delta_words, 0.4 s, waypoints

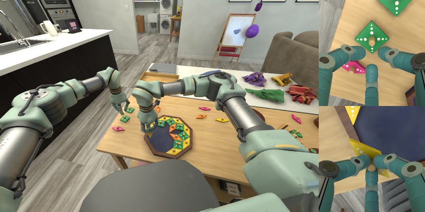R -53 487 346, 2 100 1, 48 0 -88, 7, tips 0 -12 146, 9 6 147, -11 6 146. L -232 502 488, 0 100 0, 71 0 71, 20, tips 0 18 146, 16 -9 146, -16 -9 146. Base. Head -12 43. Camera 583, 0 68 73, 100 0 0

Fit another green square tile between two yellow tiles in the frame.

R right 1 down 42 tipaway 0 close 7t500505497i492497496m508496496 L right 1 down 40 near 1 close 1t500499500i499501500m501501500 B500500500
